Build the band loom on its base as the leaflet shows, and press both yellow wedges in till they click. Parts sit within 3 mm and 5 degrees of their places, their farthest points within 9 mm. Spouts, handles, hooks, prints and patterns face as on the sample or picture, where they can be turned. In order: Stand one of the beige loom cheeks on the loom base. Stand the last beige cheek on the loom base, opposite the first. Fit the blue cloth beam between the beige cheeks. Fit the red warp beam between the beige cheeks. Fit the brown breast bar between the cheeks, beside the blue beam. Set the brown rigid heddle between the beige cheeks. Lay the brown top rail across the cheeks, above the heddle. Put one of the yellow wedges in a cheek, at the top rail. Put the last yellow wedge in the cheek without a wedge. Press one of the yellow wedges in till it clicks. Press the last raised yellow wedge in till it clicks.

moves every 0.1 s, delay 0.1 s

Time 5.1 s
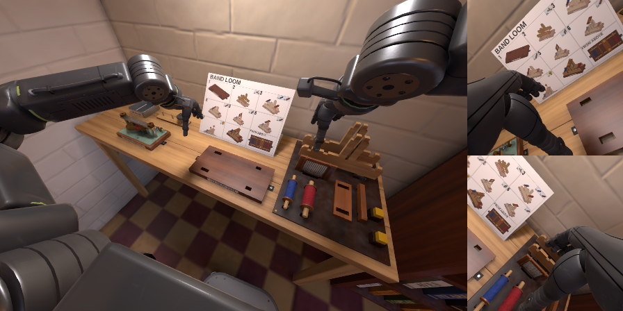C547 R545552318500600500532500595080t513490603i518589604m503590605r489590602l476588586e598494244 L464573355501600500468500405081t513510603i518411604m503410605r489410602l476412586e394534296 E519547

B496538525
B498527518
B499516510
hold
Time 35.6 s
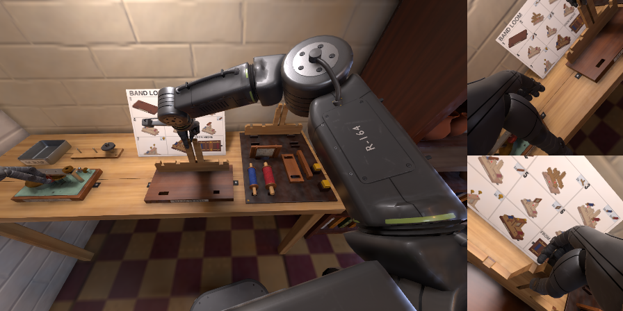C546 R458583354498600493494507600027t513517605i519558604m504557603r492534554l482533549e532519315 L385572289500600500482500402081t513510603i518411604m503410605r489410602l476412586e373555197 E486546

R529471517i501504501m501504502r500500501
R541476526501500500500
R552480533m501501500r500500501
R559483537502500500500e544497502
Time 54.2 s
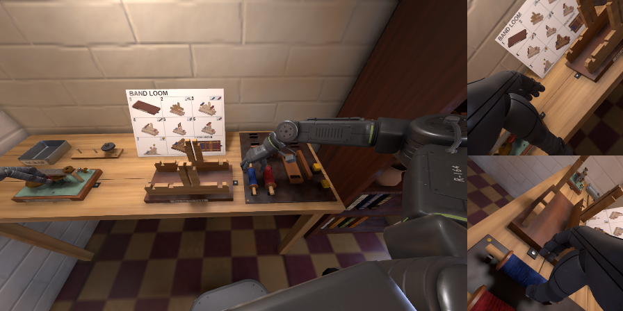C546 R517615342500600499400500496044t513511605i520568606m505568605r491534555l482533550e596546305 L384572289500600500482500402081t513510603i518411604m503410605r489410602l476412586e372555198 E486546

R500524499
R501521499
R501513499
R501507499
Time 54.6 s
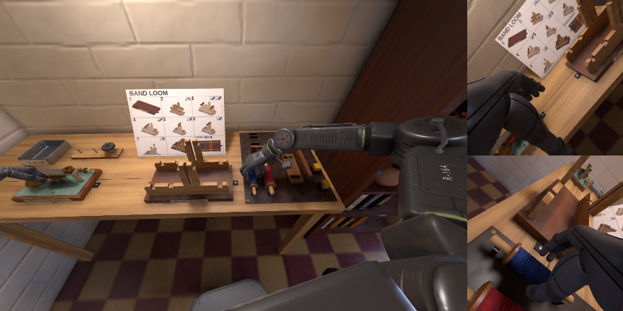C546 R517623342500600499400500496044t513511605i520568606m505568605r491534555l482533550e595549306 L384572289500600500482500402081t513510603i518411604m503410605r489410602l476412586e372555198 E486546

hold
hold
hold
hold
hold
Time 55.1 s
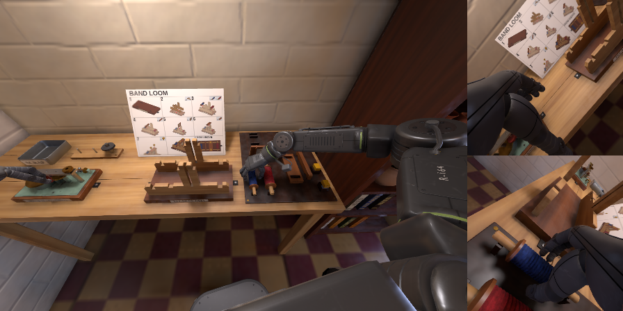C546 R517624342500600500400500496044t513511605i520568606m505568605r491534555l482533550e595549306 L384572289500600500482500402081t513510603i518411604m503410605r489410602l476412586e372555198 E486546

hold
R501500499
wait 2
Rt501509500i498497500m498497501
Rt500508500i500498500
Rt500508500i500496500m498495499
Rt501508500i501496500m499495499
Rt501508500i500496500m500495499
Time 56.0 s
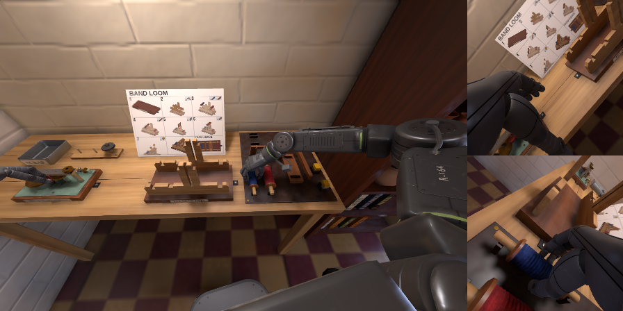C546 R517624342500600500400500496032t513519605i519564606m503564605r491534555l482533550e595550306 L384572289500600500482500402081t513510603i518411604m503410605r489410602l476412586e372555198 E486546

Rt501508499i500496499m500496499
Rt501510498i499496499m500496499
Rt500510499m501495499
Rt500510498i500497500
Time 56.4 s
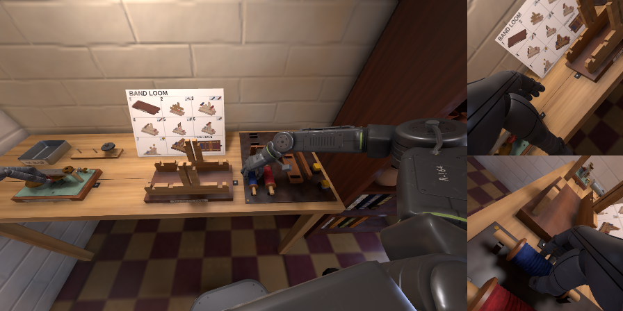C546 R517624342500600500400500496026t513522605i519561605m502561605r491534555l482533550e595550306 L384572289500600500482500402081t513510603i518411604m503410605r489410602l476412586e372555198 E486546

Rt499510498
Rm500496499
hold
Rt499511498
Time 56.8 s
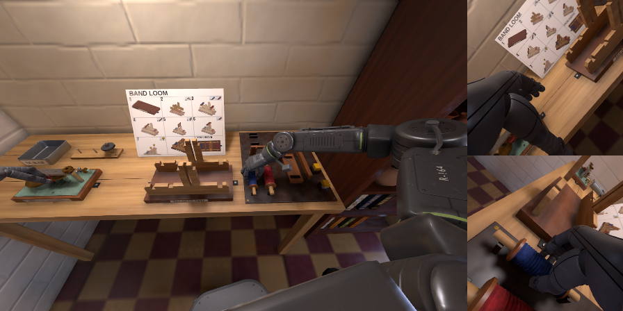C546 R517624342500600500400500496025t513522606i519561605m503560605r491534555l482533550e595550306 L384572289500600500482500402081t513510603i518411604m503410605r489410602l476412586e372555198 E486546

hold
R500498499
R500492499
R500484499
R498474499500500499500
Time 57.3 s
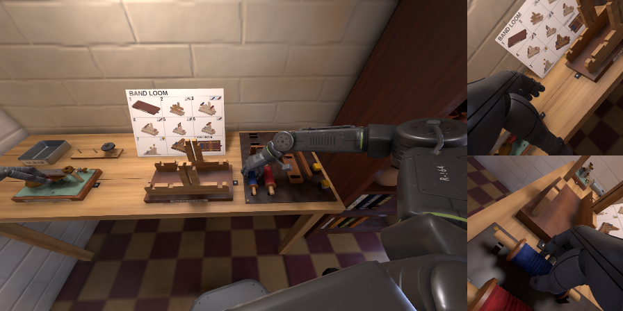C546 R517622342500600499400500496025t512523606i520561606m503561605r491534555l482533550e595549306 L384572289500600500482500402081t513510603i518411604m503410605r489410602l476412586e372555197 E486546

R496465499
R489455499500500498500e497477501
R481447499
R471442499500500498500
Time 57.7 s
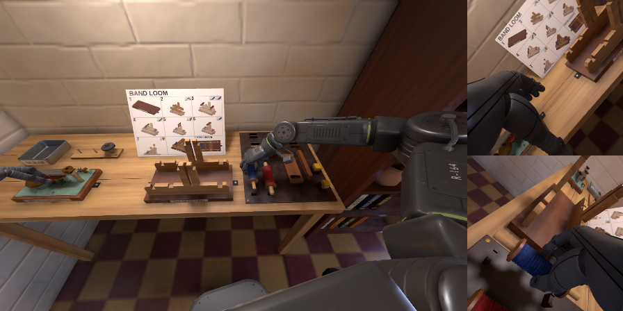C546 R514610342501600500400501497025t512523606i520561606m503561605r491534555l482533550e595543306 L384572289500600500482500402081t513510603i518411604m503410605r489410602l476412586e372555198 E486546

R463441498500500497500
R455443497e467468516
R450446497500500497500e461467517
R445450497501500497500e453468518
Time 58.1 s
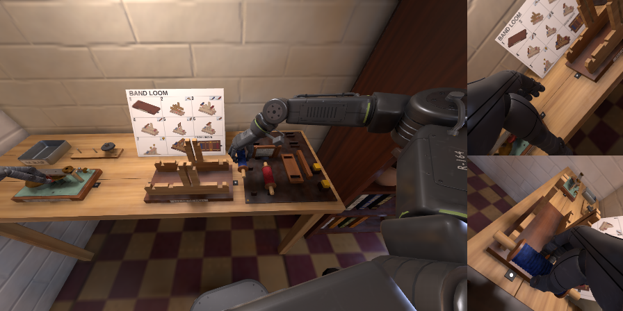C546 R501592342504600500400504496025t512523606i520561606m503561605r491534555l482533550e587534310 L384572289500600500482500402081t513510603i518411604m503410605r489410602l476412586e372555198 E486546

R441454497501500497500e448470517
R437460497501500497500e441473516
R435465496500500497500e437475513
R432471496500500497500
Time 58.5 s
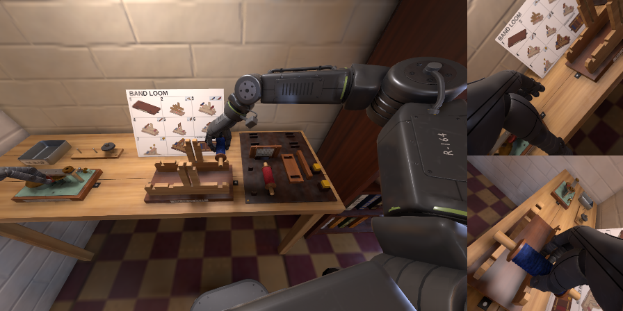C546 R480578341509600500400509496025t512523606i520561606m503561605r491534555l482533550e570525315 L384572289500600500482500402081t513510603i518411604m503410605r489410602l476412586e373555197 E486546

R430476496501500497500
R428484497501500497500
R427492497e424498501
R428503497501501498500
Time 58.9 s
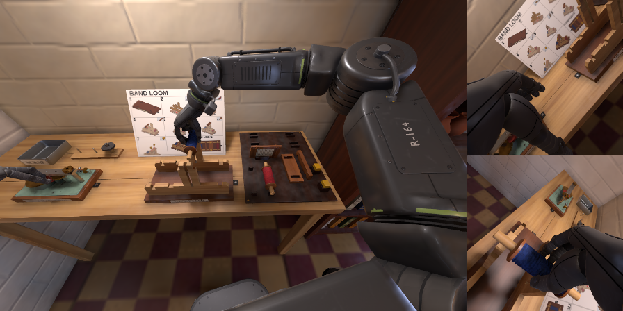C546 R460573340512599500401512496025t512523606i520561606m503561605r491534555l482533550e547521317 L384572289500600500482500402081t513510603i518411604m503410605r489410602l476412586e373555197 E486546

R430514496501501498500
R435527496501500498500
R441538497501500498500e434538492
R451550498501500498500e443551493
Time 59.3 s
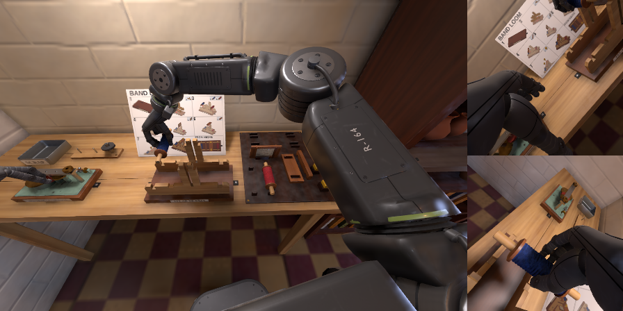C546 R439579339516599500401516496025t512523606i520561606m503561605r491534555l482533550e525527316 L384572289500600500482500402081t513510603i518411604m503410605r489410602l476412586e373555198 E486546

R461557498e452557493
R472559499501500499500e465559492
R482555499e474553493
R490547499e483545493 Le500500500
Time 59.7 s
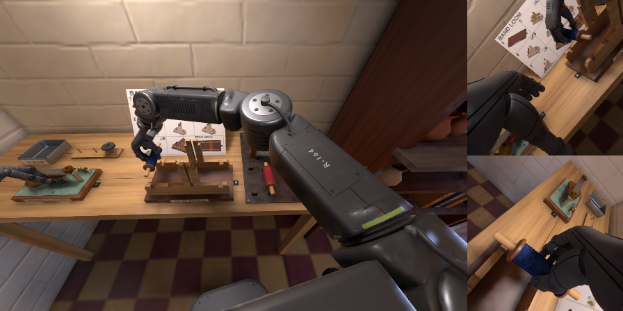C546 R428598339517598500402518496025t512523606i520561606m503561605r491534555l482533550e512544313 L385572289500600500482500402081t513510603i518411604m503410605r489410602l476412586e373555198 E486546

R495538499
R499525499
hold
hold
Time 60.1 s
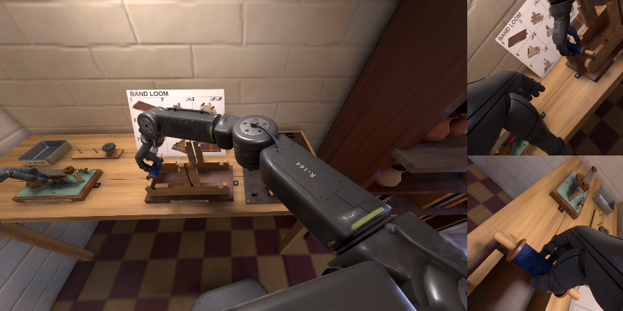C546 R427607339517598501402518497025t512523606i520561606m503561605r491534555l482533550e510553312 L385573289500600500482500402081t513510603i518411604m503410605r489410602l476412586e373556198 E486546

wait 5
R502498499
hold
hold
hold
R503500499500502500500
R503502498500503500500
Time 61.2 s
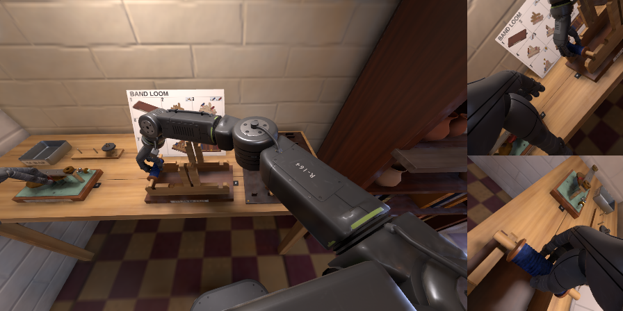C546 R427607339517598501402517497025t512523606i520561606m503561605r491534555l482533550e510553312 L385573289500600500482500402081t513510603i518411604m503410605r489410602l476412586e373556198 E486546

R503503498500503500500e503507500
R503504499e500509500
R502504499
R501504499
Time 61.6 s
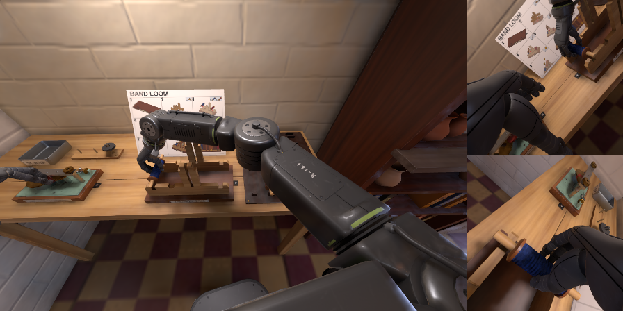C546 R427608339518598500402518499025t512523606i520561606m503561605r491534555l482533550e511554313 L385572289500600500482500402081t513510603i518411604m503410605r489410602l476412586e373555198 E486546

R501505499
R501507498
R502509498
R502511499
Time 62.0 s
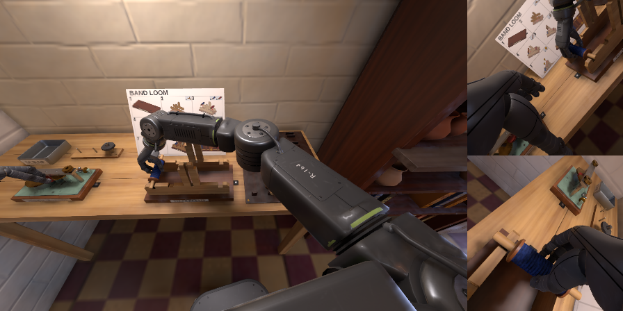C546 R427610339518598500402518499025t512523606i520561606m503561605r491534555l482533550e511555313 L385572289500600500482500402081t513510603i518411604m503410605r489410602l476412586e373555198 E486546

R502512499
R501513499
hold
R501505499
